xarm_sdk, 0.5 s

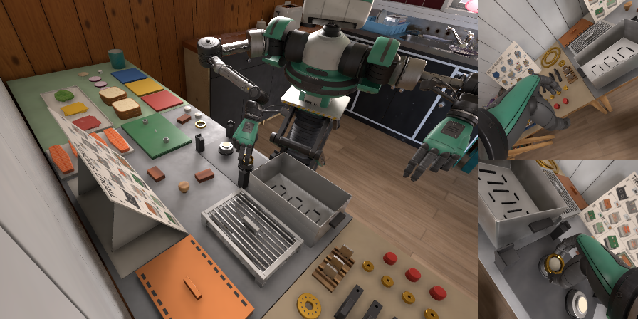R 496 -74 47, 0 0 -100, 98 17 0, 41, tips 15 17 125, 24 74 125, 6 74 125, -10 42 56, -22 42 51. L 476 397 235, 0 0 -100, -97 26 0, 64, tips 15 -7 125, 24 -86 126, 6 -86 125, -10 -40 66, -22 -39 59. Base. Camera 1133 233 638, -67 -36 -65, -52 85 7
right.set_servo_cartesian([496.2, -73.6, 47.0, 179.8, 0.0, 100.0])
right.set_gripper_position(367)
right.move_thumb(15.3, 17.4, 124.5)
right.move_index(24.1, 73.6, 125.4)
right.move_middle(6.2, 74.1, 125.3)
right.move_ring(-10.3, 42.2, 56.1)
right.move_little(-22.0, 42.3, 50.9)
left.set_servo_cartesian([476.0, 397.3, 235.1, 179.9, 0.3, -105.1])
left.set_gripper_position(570)
left.move_thumb(14.9, -6.8, 124.5)
left.move_index(24.2, -86.1, 125.7)
left.move_middle(5.9, -86.4, 125.4)
left.move_ring(-9.6, -39.9, 65.6)
left.move_little(-21.6, -39.4, 59.4)
base.move(0.0, 0.0, 0.0)

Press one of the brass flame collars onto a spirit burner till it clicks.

right.set_servo_cartesian([495.3, -74.1, 36.1, 179.9, 0.0, 100.0])
right.set_gripper_position(228)
right.move_thumb(19.3, 63.7, 106.5)
right.move_index(21.1, 49.4, 118.4)
right.move_middle(5.6, 50.1, 116.3)
right.move_ring(-10.4, 43.0, 56.2)
right.move_little(-21.6, 42.3, 50.8)
left.set_servo_cartesian([476.2, 397.4, 235.1, 179.9, 0.2, -104.9])
left.set_gripper_position(574)
left.move_thumb(15.0, -6.5, 124.5)
left.move_index(24.2, -85.7, 125.6)
left.move_middle(5.9, -86.2, 125.4)
left.move_ring(-9.6, -39.8, 65.1)
left.move_little(-21.3, -39.4, 58.8)
base.move(-0.1, 0.1, 0.0)
